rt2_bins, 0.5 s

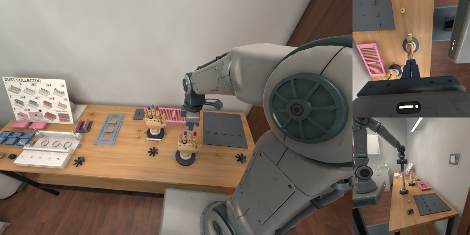R 388 135 292, 0 0 -100, -100 -3 0, 2. Base. Camera 1 158 784, 66 7 -75, 10 -99 0

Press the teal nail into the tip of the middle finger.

0 128 128 111 128 128 128 255 128 128 128
